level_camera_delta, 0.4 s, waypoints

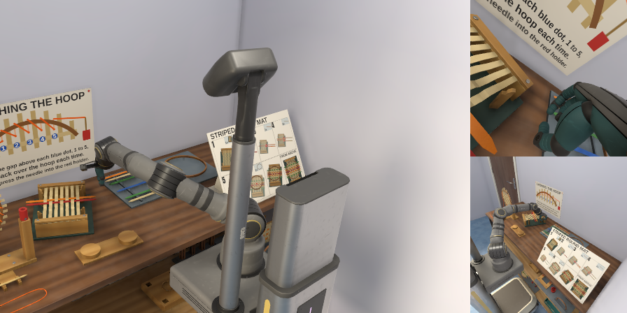R -401 913 1487, 0 100 0, -39 0 92, 7, tips 14 25 90, 15 54 92, 5 36 61. Base. Camera 990, 4 46 89, 100 -8 0

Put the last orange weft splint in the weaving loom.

R548515660501470501500t500500501i500500500m500500500 B500500500
